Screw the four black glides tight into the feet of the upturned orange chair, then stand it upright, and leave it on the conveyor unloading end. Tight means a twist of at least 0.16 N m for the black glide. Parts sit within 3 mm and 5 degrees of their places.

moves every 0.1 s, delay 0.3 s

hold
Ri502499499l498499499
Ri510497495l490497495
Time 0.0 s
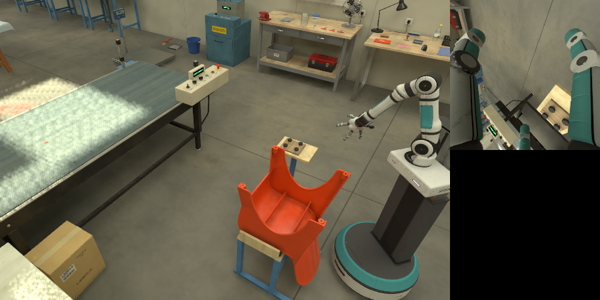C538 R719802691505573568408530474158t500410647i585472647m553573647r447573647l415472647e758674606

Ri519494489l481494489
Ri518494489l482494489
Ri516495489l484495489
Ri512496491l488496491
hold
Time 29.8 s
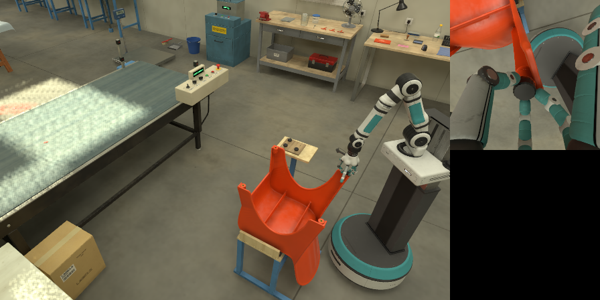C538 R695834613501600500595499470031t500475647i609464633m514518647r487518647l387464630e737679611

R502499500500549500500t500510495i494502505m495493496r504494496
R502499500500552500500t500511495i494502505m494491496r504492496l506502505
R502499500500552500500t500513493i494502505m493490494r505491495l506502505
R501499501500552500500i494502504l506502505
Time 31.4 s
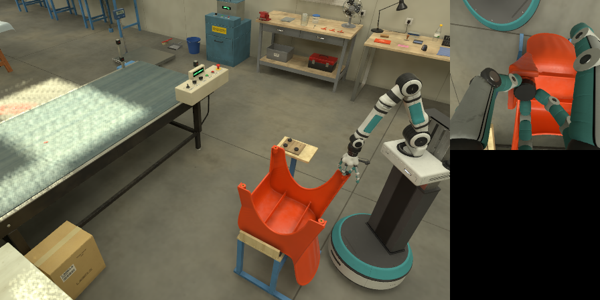C538 R695834613500600500400500506029t500479646i591471644m513518647r487519646l402468641e737679611

R501499501500553500500
R502499501500552500500
R502499500500552500500
R502499500500552500500
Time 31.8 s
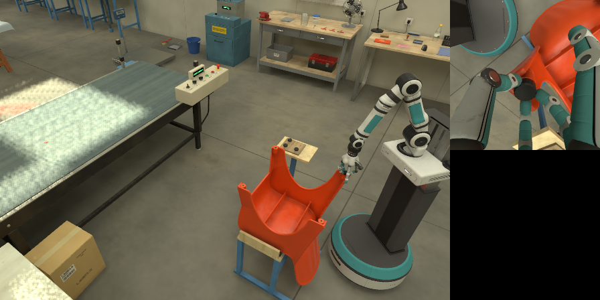C538 R695835613500600500434500575029t500478646i589471645m514518647r487519646l402468641e737679610

R502499501500552500500
R502499501500552500500
R501499500500552500500
R501500501500552500500
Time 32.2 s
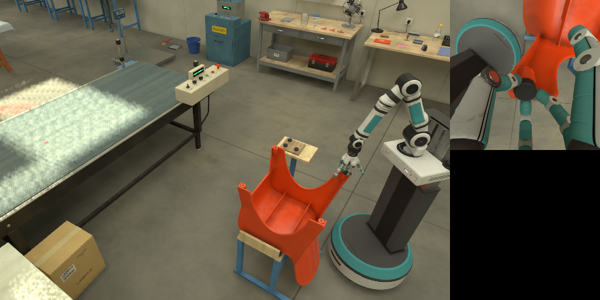C538 R695835613500600500505500600029t500478647i589471645m514518647r488519646l402468641e737679611

R502500501500552500500
R502499500500552500500
R502499501500553500500
R502499501500546500500
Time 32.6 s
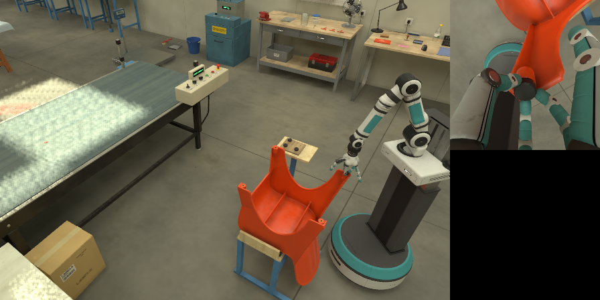C538 R695835613500600500574500568028t500478647i589471645m514518646r488518646l402468641e737679611

R502499500500526500500
hold
hold
Rt500512494m493491494r504492496
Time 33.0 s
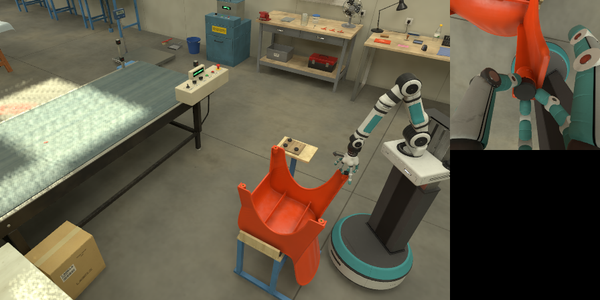C538 R695835613500600500599500512028t500478647i589471645m514518646r488518646l402468641e737679611

R502499501500496500500t500505498m497496498r502497499l499500500
R501499501500489500500t500499500m500500501r500501500
R501499500500481500500m501500500
R501499500500467500500m501500500r500501500
R501498501500454500500t500500499m501501499l501500501
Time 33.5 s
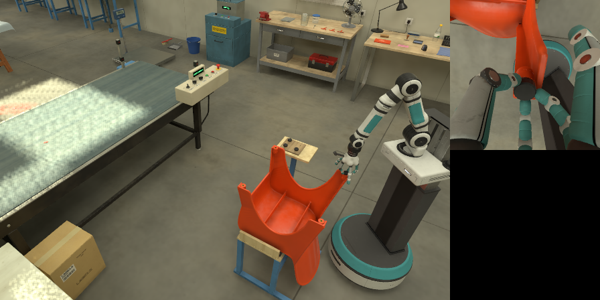C538 R695835613500600500599500515029t500477647i589471645m514518646r487518646l402469641e737679611

R501498501500448500500t500498500i502499499m501502500r499502500l500500501
R501498501500448500500t500495499i506498497m503504499r497504500l497499498
R501499500500448500500t500495499i514495492r496504500l493497495
R500499500500448500500t500497500i516495490m502503500l491497493
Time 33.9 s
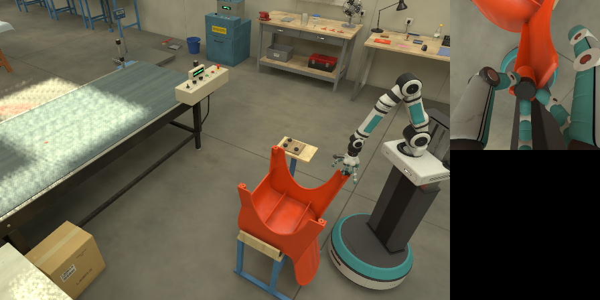C538 R695834613500600500577500564032t500475647i589471645m515519647r487519646l401468641e737679611

R500500501500448500500i515495490l494498495
R501499501500448500500t500501500i510497493l494498495
R501499501500448500500t500501500i506498495l493498494
R501499501500448500500
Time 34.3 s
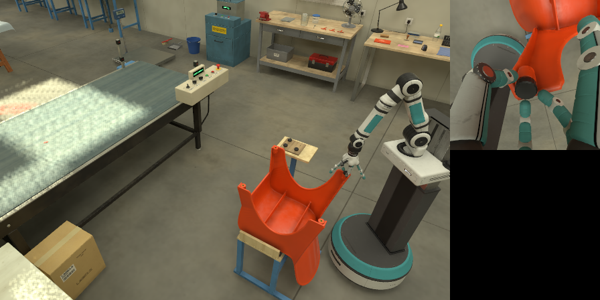C538 R695834613500600500509500600042t500470647i604466636m517523646r483523646l395466636e737679610

R500500501500448500500i502499498
R500500500500447500500
R501499500500447500500l499499499
R501499501500448500500i501500499
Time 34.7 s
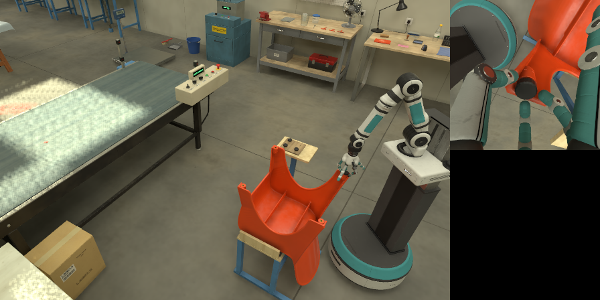C538 R695834613500600500437500577042t500471647i611464631m517523647r483524646l388464630e737679610

R501499501500448500500
R500500501500448500500
R501500500500448500500i502500498
R501499500500448500500
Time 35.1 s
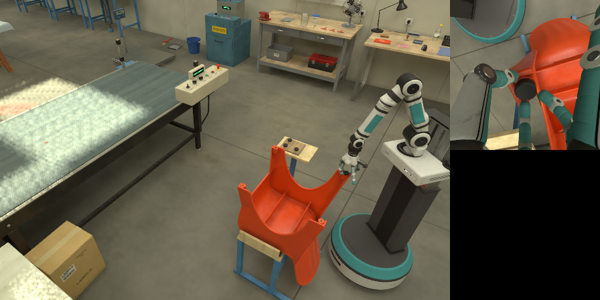C538 R695834613500600500400500510042t500471647i612463630m517523647r483524646l388463630e738679610

R501499501500448500500
R500500501500448500500i503499497
R500500501500448500500
R501500500500448500500
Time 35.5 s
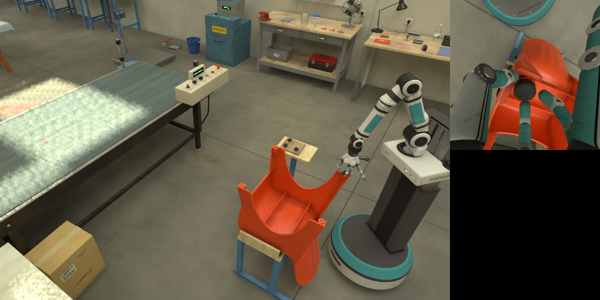C538 R695834613500600500422500437042t500471647i611464631m517523647r483524646l387463629e738679611

R501500500500448500500i502499498
R501500501500448500500
R501500501500448500500
R501500501500448500500i500500499
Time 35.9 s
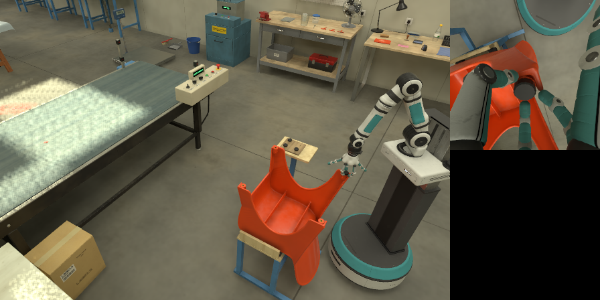C538 R695834613500600500489500401042t500471647i612464630m517523647r483524646l387463629e737679611

R501500500500447500500
R501500500500447500500
R501500501500448500500i502499498
R501499501500462500500i502499498
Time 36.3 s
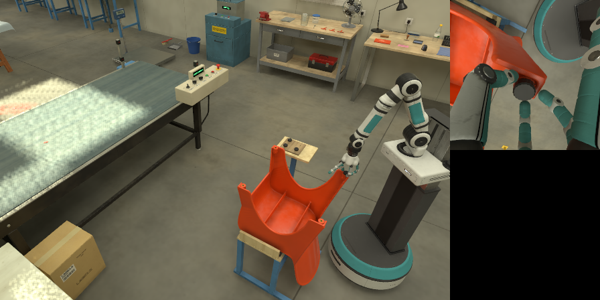C538 R695835613500600500562500422042t500471647i612464630m517523647r483524646l387463629e737679611

R501499501500483500500
Ri504499496
hold
Ri503499497r500501501
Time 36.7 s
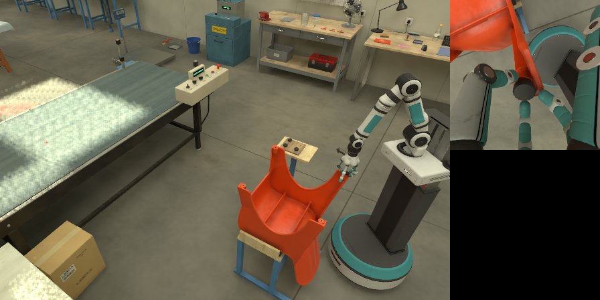C538 R695835613501600500597500474042t500471647i610464632m517523647r483524646l387463629e737679611

Rt500504500m498497500r502498501
Rt500505500m497496500r502497500
Rt500505500m497496500r503495500
R501499500500501501500t500505500m497496500r503495500
R501499500500502500500t500500499m497496500r503496500
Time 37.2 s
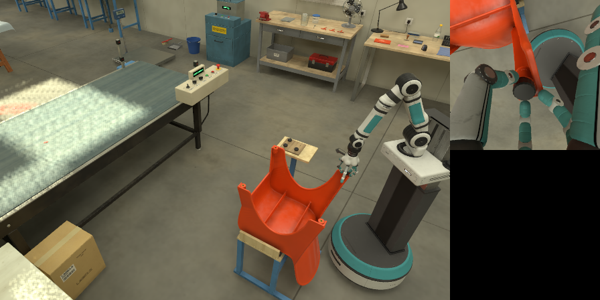C538 R695835613501600500597499475038t500474647i610464631m516521647r484523647l387463629e737679611

R501500500500502500500m497496500r503495500
R501500501500507500500t500500499m499500499r504495499
R501499501500515500500t500506498m498498498r502497498
R500499501500527500500t500512496i499500500m495494496r504495496l503501503
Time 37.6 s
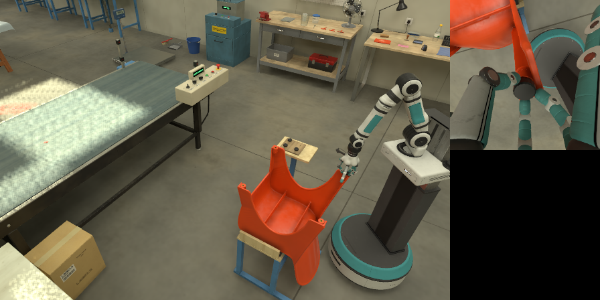C538 R695835613500600500596500473031t500475647i610464631m514518647r487518647l387463629e737679610

R500500501500541500500i496501504r504493496l507502506
R501500501500549500500i494502505m495493496r504491495l507503506
R501499500500552501500t500511495i495502504m495492496r504490495l507502505
R501499500500552501500t500513494i495502504m494490495r505488494l506502505
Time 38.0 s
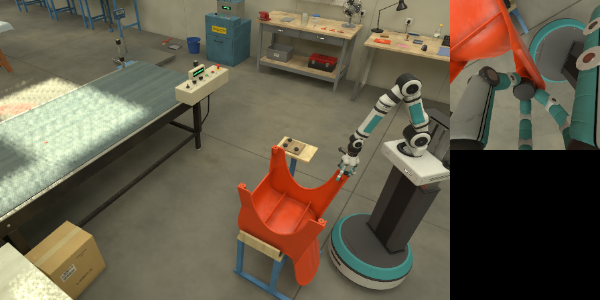C538 R695835613501600500578500438029t500477646i607465634m513518646r488519647l390464632e737679611

R501499501500552500500i495502504l506502504
R501499501500553500500l506502504
R501500501500553500500l505502503
R501499501500552500500l506502503
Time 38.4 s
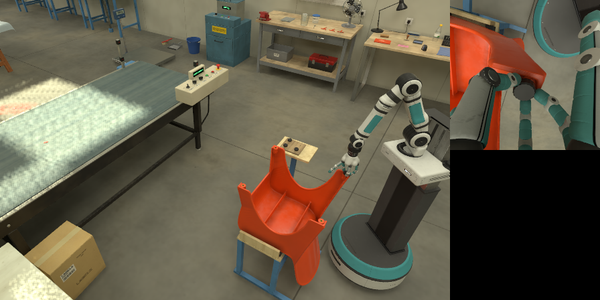C538 R695835613500600500522500402028t500477647i602467638m513517646r488518647l397466637e737679610

R501499501500552500500
R502500501500552500500l506502503
R502499501500552500500l506502503
R502499501500552500500
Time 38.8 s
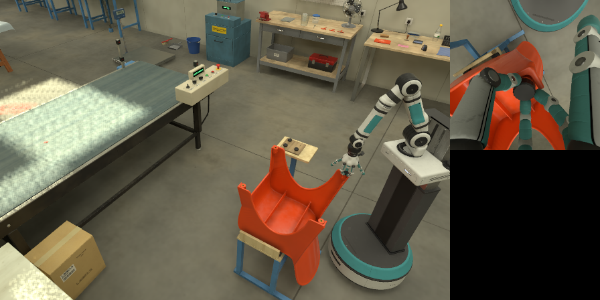C538 R695835613500600500439500421028t500477647i599468640m513517646r488518647l405469642e737679610

R502500501500552500500
R502500501500552500500
R502499501500552500500t500512494r505487493
R502499501500552500500
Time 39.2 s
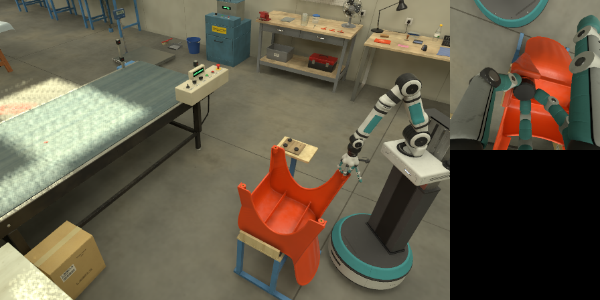C538 R695835613500600500401500487028t500478646i599468641m513517646r488518647l411471645e737679610

R502500501500552500500
R503500501500552500500
R503499500500553500500
R502499500500553500500
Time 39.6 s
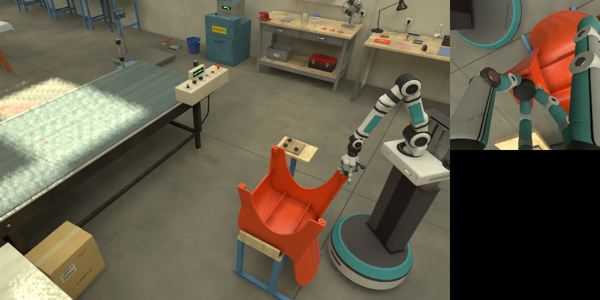C538 R695835613500600500420500560028t500478646i599468641m513517646r488518647l411471645e736679610

R502500500500552500500
R502500500500552500500
R502499500500552500500
R502499500500552500500
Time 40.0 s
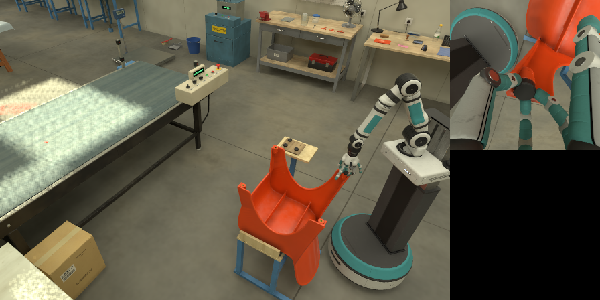C538 R695835613500600500486500599028t500478646i599468641m513517646r488518647l411471645e736679611

R502500500500552500500
R502500500500552500500
R502499500500552500500
R502499500500553500500r503487494
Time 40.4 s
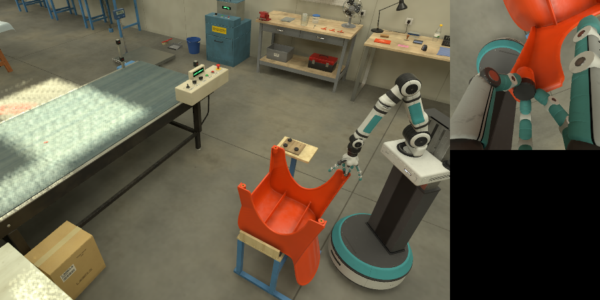C538 R695835613500600500559500580028t500477646i599468641m513517646r488518647l411471645e736679611

R501500500500546500500
R501500500500526500500
hold
R501499500500501500500
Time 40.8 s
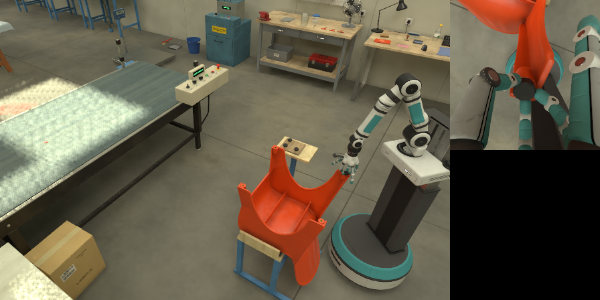C538 R695835613500600500597500526028t500477647i599468641m513517646r488518647l411471645e737679611

hold
hold
R501499500500499500500t500508496m496494497r503491496
R501499500500497500500t500502499m499499499r501498499
R501499500500490500500t500499500m500501500r500501500
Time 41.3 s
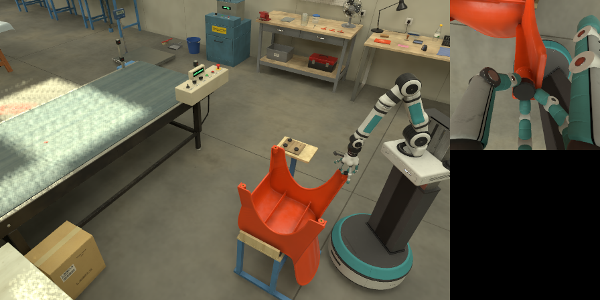C538 R695835613500600500599500511028t500477647i599468641m513517646r487518647l411471645e737679611

R501499500500481500500m501501500
R501499500500467500500r499501500
R501498500500455500500t500500499m501500500
R500498500500449500500t500497500m503502500r498503500
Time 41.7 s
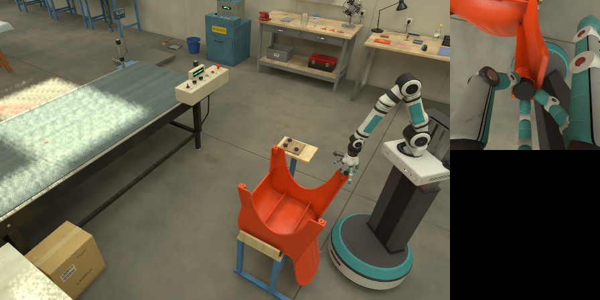C538 R695835613500600500596500526031t500475647i599468641m513519647r487519647l411471645e737679611

R500499501500448500500t500495500i506498496m504505500r497504500l490497495
R500499501500448500500t500496500m504505499l487496492
R501499501500448500500t500499500i510497492m502503500l484495490
R501499500500447500500i508497493m500501500l487496491
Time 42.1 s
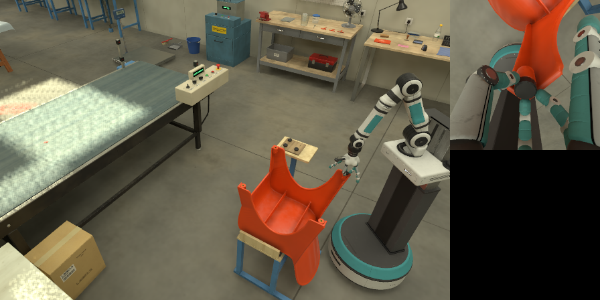C538 R695834613500600501555500583037t500472647i600468640m516521647r485521647l409471644e737679610

R501499500500447500500i505498495l489496492
R501499501500448500500i504499497l493498494
R501500501500448500500i504499496
R500500501500448499500i504499497l498499498
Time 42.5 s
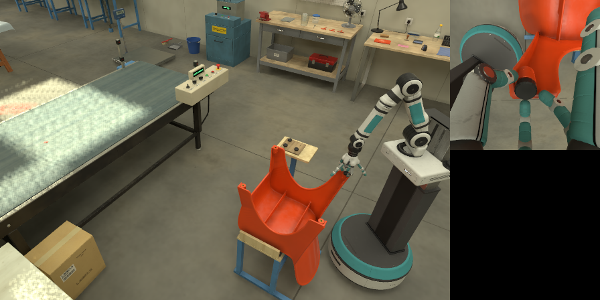C538 R695834613500600501480499598042t500471647i607465635m517524646r483523647l391465633e737679610

R500499501500448499500i504498497l496498496
R501499501499448500500l497499497
R501500500499448500500i504499496
R501500500500448500500
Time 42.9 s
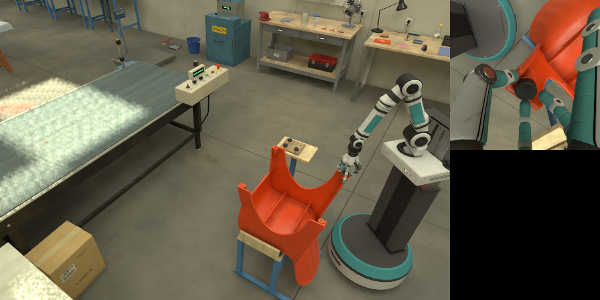C538 R695834613500600501417500556042t500471647i609465633m517524646r483523647l388464630e737679610

R501499501500447500500i504499496
R501499501500448500500i502499497
R501499501500448500500
R501500500500448500500
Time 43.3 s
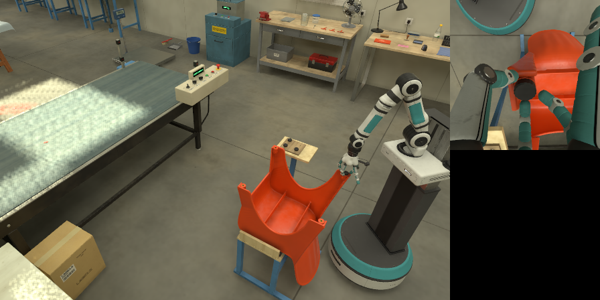C538 R695834613500600500402500480042t500471647i610465632m517524646r483523647l387464629e737679611

R500500500500448500500i502499498
R500500500500448500500i505499496
R501500501500448500500
R501500501500448500500i504499496
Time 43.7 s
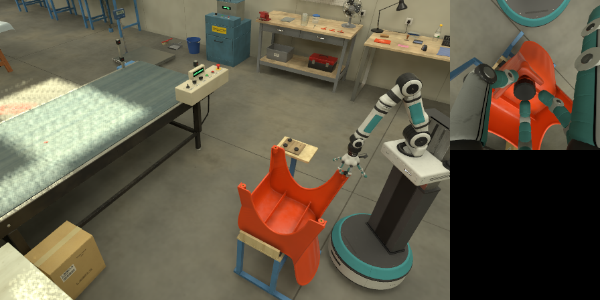C538 R695834613500600500444500417042t500471647i608465633m517524646r483523647l387464629e737679611

R501500501500448500500i503499497
R501500500500447500500
R501500500500447500500i504498496
R501500501499448500500i503499497
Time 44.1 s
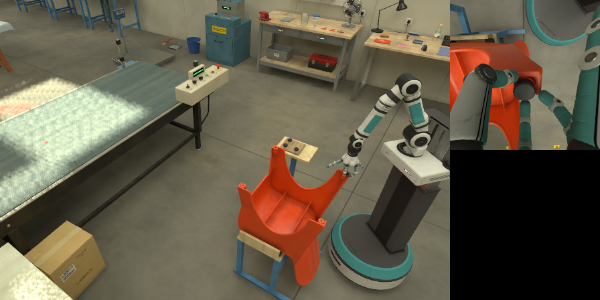C538 R695835613500600500518500402042t500471647i610464632m517524646r483523647l387464629e737679611

R501500501499448500500i502499498
R501500501500448500500
R501499501500461501500
R501499500500483501500r500501500
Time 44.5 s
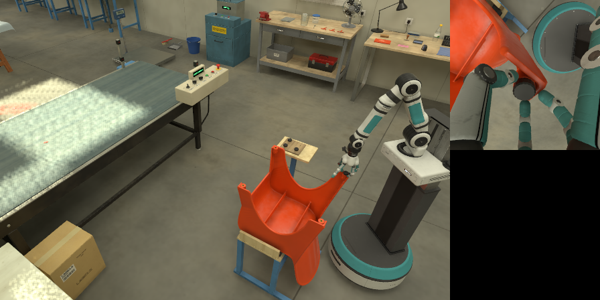C538 R695835613501600500583499444042t500471647i613463629m517524646r483523647l387464629e736679611

R501500501500496500500
hold
hold
Rt500501500
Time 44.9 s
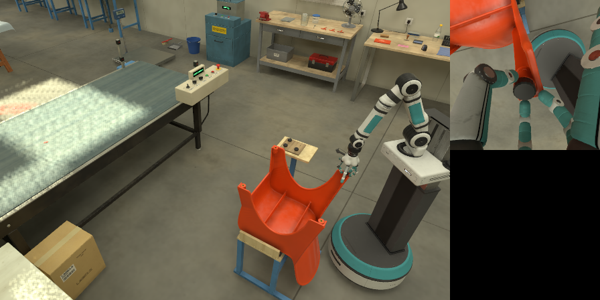C538 R695835613500600500597500476042t500471647i613463629m517524646r483523647l387464629e736679611

R500499500500501500500t500504500m498497500r502497500
Rt500505500m497496500r503496500
R501499501500501500500t500505500r503496500
R501499501t500505500m497496500r503496500
R501499501500502500500t500501500m497496500r503496500
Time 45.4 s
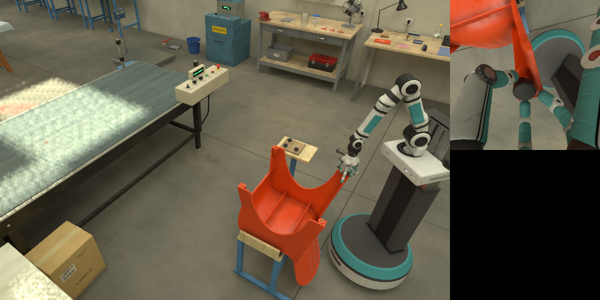C538 R695835613500600500597500475038t500474647i613463629m516523647r484522647l387464629e736679611

R501499500500504500500t500500499m497496500r502498500
R501500500500510500500t500506497m499498498r502497498l501500500
R501500501500519501500t500514494i497501503m495493496r506491495l504501504
R501500501500533501500t500518491i494502506m492491493r507489493l506502505
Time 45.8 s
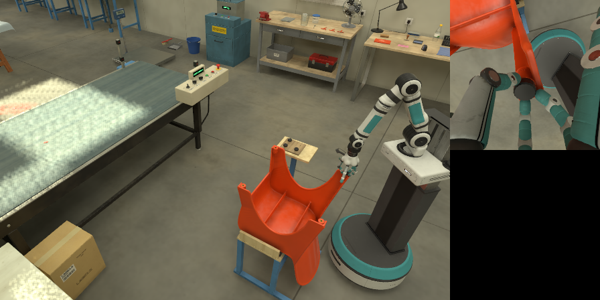C538 R695835613501600500596499473031t500476648i613463629m513519647r487519647l387464629e737679611

R501499501500544500500t500516492i493502506r507488493l506502505
R501499501500550500500t500517492i493502506m491490494r507487493l506502505
R501499500500551500500t500518491i494502505m491488493r508486492l506502505
R501499500500551500500t500520489i494502505m490487491r510484490l506502504
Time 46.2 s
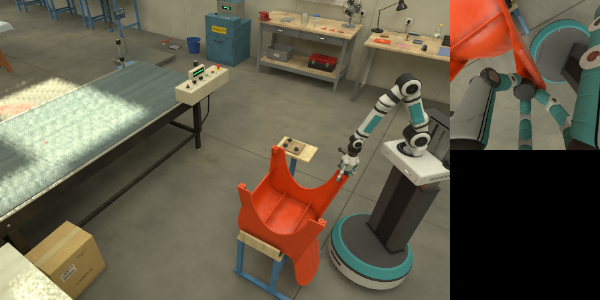C538 R695835613500600500580500440028t500478647i609464632m513518646r488518647l391465633e736679611

R501499501500548500500t500521488m490486491l506502504
R501499501500530500500i497501502l507502504
R501499500500511500500l507502504
Rl507502504
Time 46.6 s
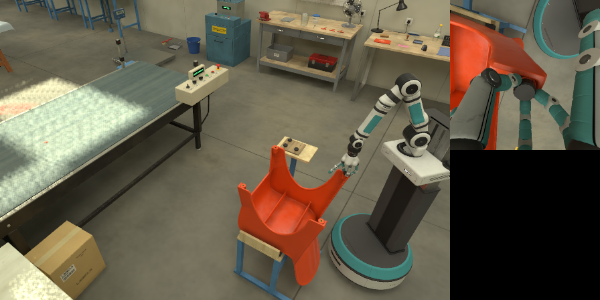C538 R695835613500600500517500401028t500478647i602467638m513518646r487518647l399467639e736679611

Ri498501501l507502504
R501499501499501500500i497501502
R501499501499508500500i496501502
R501499500500516500500
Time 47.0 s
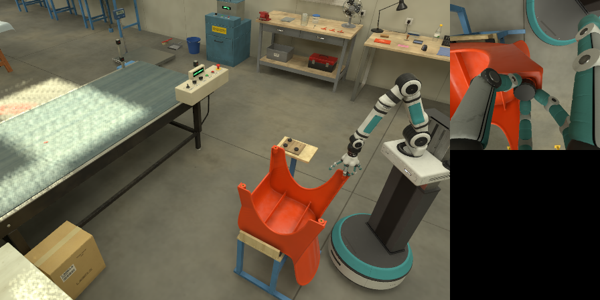C538 R695835613500600500499500400028t500478647i600467640m513518646r487518647l406470643e736679610

R501499500500519500500i497501501r510483490
R501499500500520500500i497501502m489487491
R501499501500520500500i496502502
R501499501500519500500
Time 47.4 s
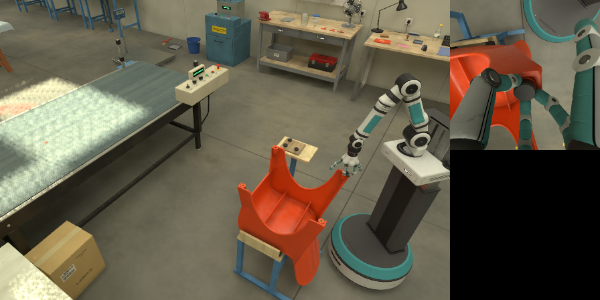C538 R695835613500600500483500401028t500478647i595469642m513518646r488518647l410471645e736679611

R501499500500515500500
R502499500500510500500i498501501r508482490
R502499500500507500500
R502499500500507500500
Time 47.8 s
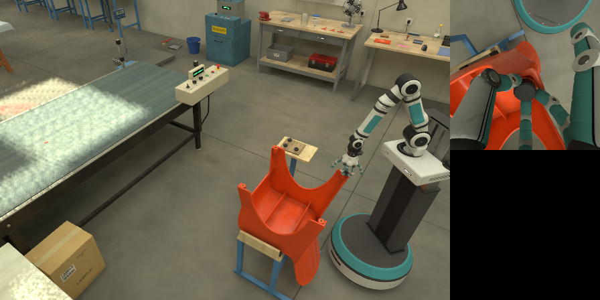C538 R695835613500600500456500410028t500479647i591471644m514517646r489519646l410471645e736679611

R501499500500498500500m486488491r507482490
hold
hold
hold
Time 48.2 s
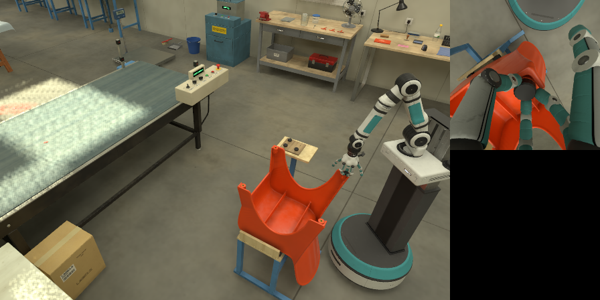C538 R695835613500600500448500415028t500478647i590471645m514517646r489519646l410471645e736679610

hold
R501499501500512500500
R501499501500523500500
R501499500500518500500
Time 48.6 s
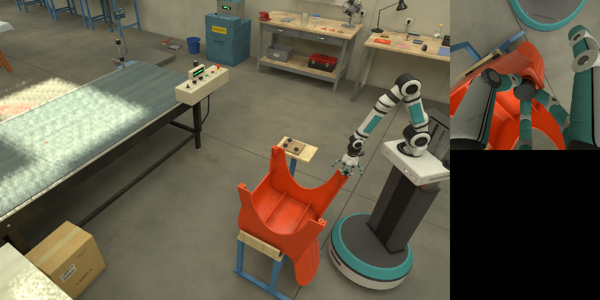C538 R695835613500600500452500412028t500478647i590471645m513517646r488518646l410471645e736679610

hold
Rm485489491r506481490
hold
Rt500515492m489491493r506486493
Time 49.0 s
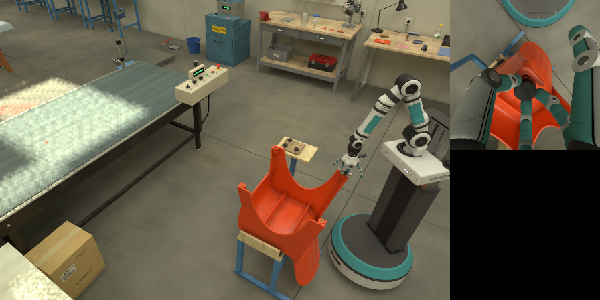C538 R695835613500600501434501425028t500478647i590471645m515517646r489519646l410471645e736679610

Rt500505498m496497498r502495498
Rt500499500m500501500r500501500
hold
Rm500501500r499500500
Rt500500499m500501500r499500500
Rt500498499m502503499r498502499
Rt500493499i508497496m503506500r495505499l492498496
Rt500489500i513495492m505508501r493507500l487496492
Rt500492500i514495491l484495489
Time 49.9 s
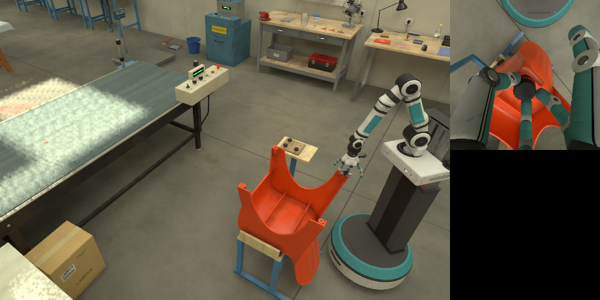C538 R695835613500600500434501425033t500475647i590471645m516519646r487521647l410471645e736679610

Ri512496491m502504500r496503500l485495489
Ri511496491
Ri508497493l494498495
R501499501l497499497
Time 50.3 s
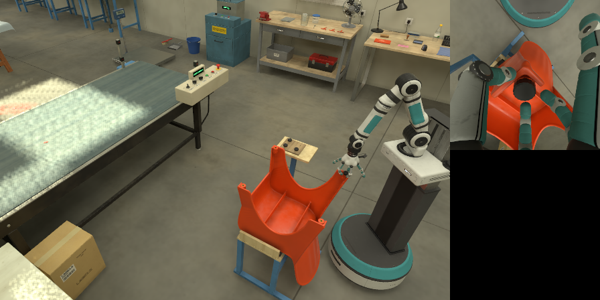C538 R695835613500600500434501425051t500466646i604466636m520526647r481528647l394466635e736679610

R501497501i503499498
R501488501
R499478503499501501500
R493474513499500501500
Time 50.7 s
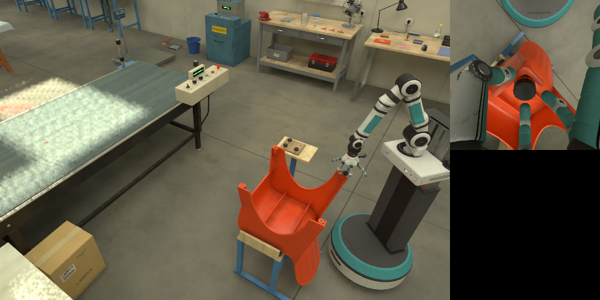C538 R695835613500600500434501425052t500466646i612463630m520527646r480528646l388464630e737679610

R485477526500497500500
R476484537500494500500
R471491543500492500500
R470497545500491499500
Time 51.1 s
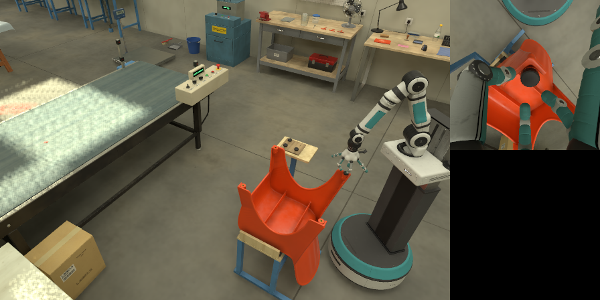C538 R692825619499600500435499424052t500466646i613463629m520527646r480528646l388464629e745676612

R470500545501490500500
R471501545501488500500
R471501544501487500500
R471501544501487501500
